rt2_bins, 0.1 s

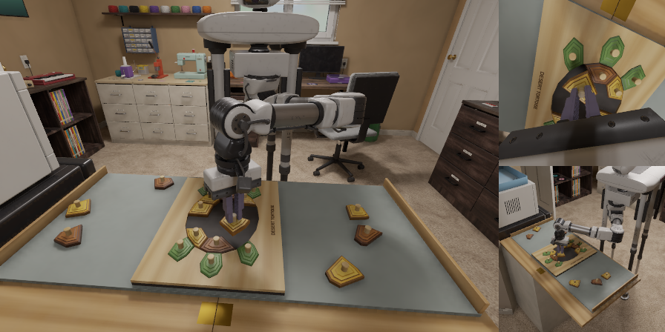R 723 -157 90, 0 -1 -100, 35 -94 1, 12. Base. Camera 1147 -193 449, -86 14 -48, 16 99 1

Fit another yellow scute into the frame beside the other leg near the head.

0 128 129 122 128 128 129 255 128 128 128
